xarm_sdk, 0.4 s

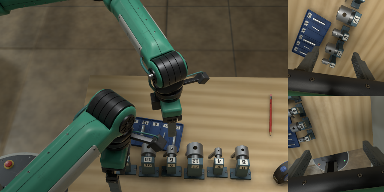R 607 -195 321, 0 0 -100, 0 -100 0, 110. L 694 12 224, 1 1 -100, 27 -96 0, 70. Camera 761 -628 1137, -13 61 -78, 99 14 -5
right.set_servo_cartesian([607.0, -195.1, 321.1, -180.0, 0.1, 0.0])
right.set_gripper_position(850)
left.set_servo_cartesian([693.9, 11.7, 224.3, -179.9, -0.8, 15.5])
left.set_gripper_position(540)

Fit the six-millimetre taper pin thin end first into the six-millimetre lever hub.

finish()
